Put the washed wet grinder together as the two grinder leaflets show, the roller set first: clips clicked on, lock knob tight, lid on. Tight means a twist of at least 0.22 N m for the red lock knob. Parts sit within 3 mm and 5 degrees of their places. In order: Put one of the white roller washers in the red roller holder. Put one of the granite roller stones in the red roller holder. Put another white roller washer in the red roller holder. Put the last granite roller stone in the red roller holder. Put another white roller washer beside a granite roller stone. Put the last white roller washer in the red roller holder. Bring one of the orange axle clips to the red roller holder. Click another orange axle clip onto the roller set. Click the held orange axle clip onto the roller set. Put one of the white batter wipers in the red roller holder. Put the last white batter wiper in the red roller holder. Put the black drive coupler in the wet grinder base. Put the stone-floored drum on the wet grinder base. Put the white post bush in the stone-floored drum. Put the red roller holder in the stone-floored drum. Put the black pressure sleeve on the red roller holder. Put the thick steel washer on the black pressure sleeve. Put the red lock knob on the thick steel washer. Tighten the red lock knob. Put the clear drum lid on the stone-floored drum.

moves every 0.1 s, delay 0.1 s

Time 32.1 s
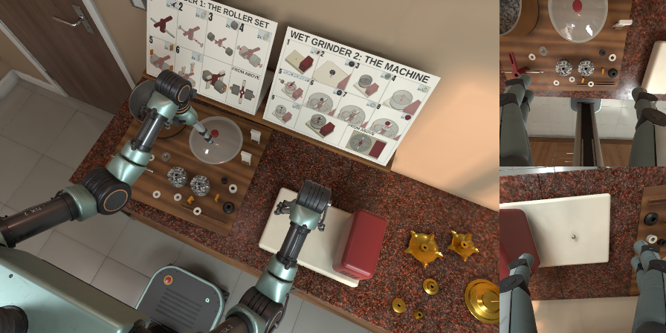C567 R540750310500600500409500542126t500425646i512574647m488574647e506717243 L451727375500600500591500459126t500575645i512426647m488426647e407695314

R499499499 L498499499
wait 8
L498500499t500499500i500501500m500501500
L493508499499500500500t500491500i500509500m500509500
L486519499497500500500t500488500i500512500m500512500
L480529499496499501500t500489500i500511500m500511500
L475535499495499501500t500492500i500511500m500511500
R498498500 L472539497495499500500t500494500i500511500m500511500
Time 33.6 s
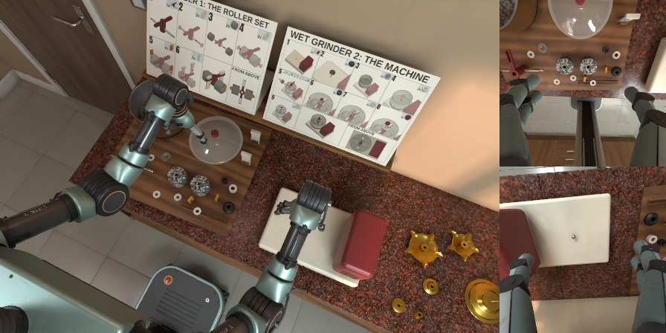C567 R540750310500600500409500542126t500425646i512574647m488574647e506717243 L446735375499600496591499459109t500563646i512438647m488438647e404699314

L471542495496499500500t500494500i500511500m500511500
L471543493497499501500t500494500i500511500m500511500
L473541492498499501500t500493500i500511496m500511496
L472543489499499500500t500492499i500511491m500511491
L473542487t500492500i500513485m500513485
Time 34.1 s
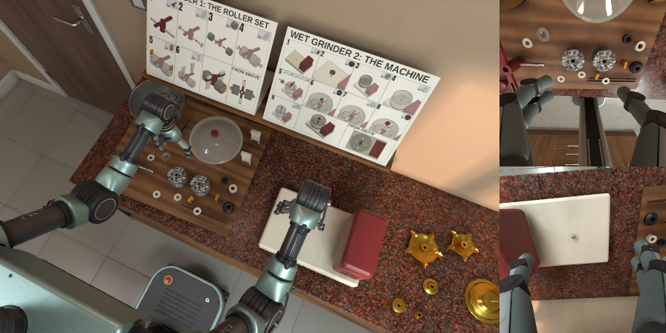C567 R540750310500600500409500542126t500425646i512574647m488574647e506717243 L433756373498599489592498461085t500555646i512453647m488453647e393710310

L473543484502499500500t500491496i500511488m500511488
L474541483503499500500t500491492i500504493m500504493
L474540482503499499500t500491489i500503497m500503497
L474539482504499499500t500488487
L473539481504500500500t500489497i500505499m500505499
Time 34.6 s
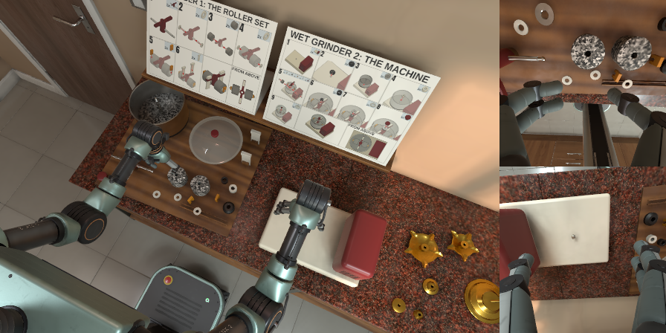C567 R540750310500600500409500542126t500425646i512574647m488574647e506717243 L418782364499600492593498462052t500539638i512469631m488469631e381723298

L473539481504500500500t500503503i500501500m500501500
L476534483504499499500t500502499
L480528485503499499500t500500495
L484521488502500500500t500496495
L489514492502500500500t500495498i500504499m500504499
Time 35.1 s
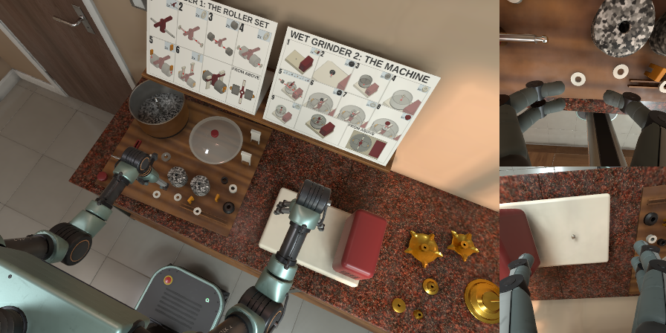C567 R540750310500600500409500542126t500425646i512574647m488574647e506717243 L405802355500600498593500463044t500533632i512472630m488472630e370730285

L495507496t500490497i500509497m500509497
L498502498t500498499i500501500m500501500
R499499499 Lt500503500i500496501m500496501
Li500494502m500494502
hold
